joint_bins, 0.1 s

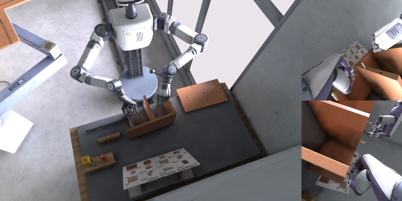R joints 67 42 -57 100 37 -46 -38, 722 -165 217, 89 -26 -37, 28 96 0, 0, tips 17 36 106, 19 54 108, 6 43 69, -10 41 61, -21 40 55. L joints 95 36 -91 99 40 -39 66, 683 27 230, 46 -32 -83, -77 33 -55, 0, tips 21 -44 80, 17 -48 125, 6 -44 74, -10 -40 66, -22 -39 60. Torso joints 653. Base. Camera 1191 -153 1412, -41 11 -90, 25 97 0

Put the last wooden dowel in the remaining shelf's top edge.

128 128 128 128 128 128 128 1 127 126 129 128 130 129 128 128 128 128 128 128 128 128 128 128 128 128 128 128 128 128 0 128 128 128 128 128 128 128 128 128 128 128 128 128 128 128 128 128 128 128
